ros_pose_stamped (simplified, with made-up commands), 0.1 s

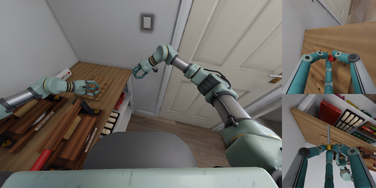R 630 35 143, 17 70 -70, -95 31 8, 10, tips 0 -17 146, 15 9 146, -3 3 140. L 549 296 79, 52 -52 -68, -85 -41 -34, 14, tips 0 17 146, 9 -5 143, -14 -10 146. Base. Camera 104 1 555, 64 -1 -77, -1 -100 0
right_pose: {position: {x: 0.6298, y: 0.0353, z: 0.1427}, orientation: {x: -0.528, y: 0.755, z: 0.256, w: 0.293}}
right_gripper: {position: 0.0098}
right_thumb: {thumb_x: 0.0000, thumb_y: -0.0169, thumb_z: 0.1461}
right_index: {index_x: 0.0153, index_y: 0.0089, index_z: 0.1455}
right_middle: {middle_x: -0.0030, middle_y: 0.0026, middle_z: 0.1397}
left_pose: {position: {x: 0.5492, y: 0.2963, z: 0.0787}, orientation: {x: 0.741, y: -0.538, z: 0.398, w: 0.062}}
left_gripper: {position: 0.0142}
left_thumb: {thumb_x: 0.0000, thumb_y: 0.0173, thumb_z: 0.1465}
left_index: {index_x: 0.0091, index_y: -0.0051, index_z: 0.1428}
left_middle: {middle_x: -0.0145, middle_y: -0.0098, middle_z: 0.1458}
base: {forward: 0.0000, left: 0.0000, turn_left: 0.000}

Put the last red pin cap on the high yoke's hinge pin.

right_pose: {position: {x: 0.5954, y: 0.0586, z: 0.1401}, orientation: {x: -0.668, y: 0.640, z: 0.193, w: 0.327}}
right_gripper: {position: 0.0000}
right_thumb: {thumb_x: 0.0000, thumb_y: -0.0055, thumb_z: 0.1409}
right_index: {index_x: 0.0044, index_y: -0.0051, index_z: 0.1375}
right_middle: {middle_x: -0.0021, middle_y: 0.0014, middle_z: 0.1388}
left_pose: {position: {x: 0.5305, y: 0.3113, z: 0.1147}, orientation: {x: 0.819, y: -0.431, z: 0.348, w: 0.152}}
left_gripper: {position: 0.0000}
left_thumb: {thumb_x: 0.0000, thumb_y: 0.0119, thumb_z: 0.1443}
left_index: {index_x: 0.0089, index_y: -0.0049, index_z: 0.1426}
left_middle: {middle_x: -0.0100, middle_y: -0.0024, middle_z: 0.1428}
base: {forward: 0.0001, left: -0.0001, turn_left: 0.000}
